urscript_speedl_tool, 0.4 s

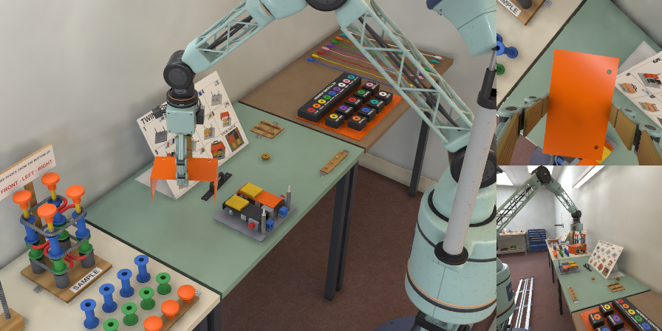R -182 1225 1661, -2 100 1, 4 -1 100, 112. Base. Camera 1443, 1 59 81, 100 -1 0

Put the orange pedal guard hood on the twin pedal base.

speedl(in_tool([-0.083, 0.011, -0.022, 0.00, 0.00, 0.71]), a=5)
rq_move(106)
set_base([0.000, 0.000, 0.000])
